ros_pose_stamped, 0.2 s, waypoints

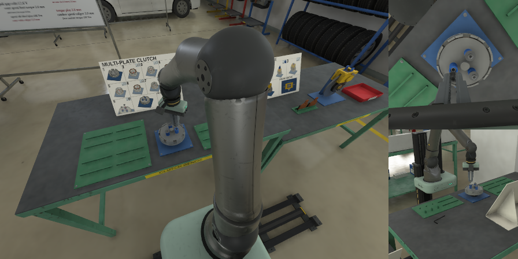R 487 45 126, 0 -1 -100, 62 78 -1, 8. Base. Camera 6 124 625, 62 -22 -75, -34 -94 0
pose: {position: {x: 0.4870, y: 0.0446, z: 0.1265}, orientation: {x: 0.328, y: 0.945, z: -0.004, w: 0.001}}
gripper: {position: 0.0079}
base: {forward: 0.0000, left: 0.0000, turn_left: 0.000}

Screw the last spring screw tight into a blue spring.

pose: {position: {x: 0.4870, y: 0.0448, z: 0.1148}, orientation: {x: 0.329, y: 0.944, z: -0.003, w: 0.001}}
gripper: {position: 0.0000}
base: {forward: 0.0000, left: 0.0002, turn_left: 0.000}
